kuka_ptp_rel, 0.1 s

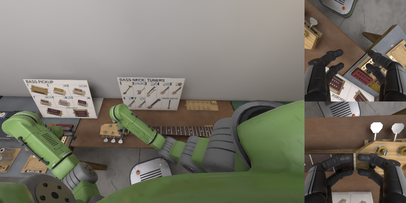R joints -41 9 6 98 121 147 89, 383 67 52, 0 0 -100, 30 95 0, 10, tips 18 -13 130, 18 13 130, -18 13 130, -18 -13 131. L joints 35 -24 71 68 116 153 14, 386 412 139, 0 0 -100, -39 92 0, 55, tips 19 36 147, 18 -36 147, -18 -36 147, -18 35 147. Torso joints 835. Base. Head -16 57. Camera 100 -17 788, 52 -15 -84, -28 -96 0

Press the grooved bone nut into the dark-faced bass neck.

R: PTP_REL {A1 0.03, A2 -0.10, A3 0.65, A4 0.03, A5 -1.05, A6 1.30, A7 -1.09}
R: GRIP(10.7)
L: GRIP(55.1)
